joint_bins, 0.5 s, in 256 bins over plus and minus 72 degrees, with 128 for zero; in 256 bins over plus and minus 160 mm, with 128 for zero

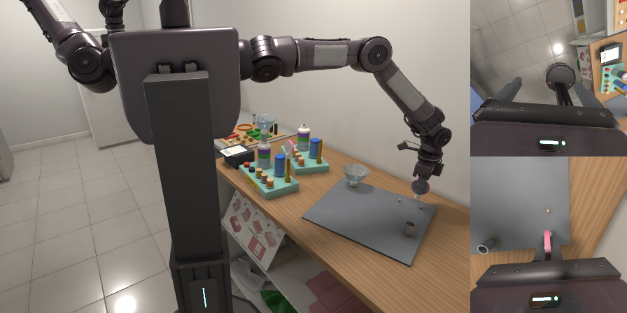R joints 36 94 -132 52 9 41 54, 29 -778 85, 0 0 -100, 63 -78 0, 7. L joints -30 146 44 94 -84 46 132, 483 251 506, 0 0 -100, 0 -100 0, 110. Torso joints 894. Base. Camera -729 -56 662, 89 -9 -44, -12 -99 -5

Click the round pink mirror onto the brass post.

133 146 159 156 84 113 103 0 128 127 128 129 129 127 129 255 130 128 128 128
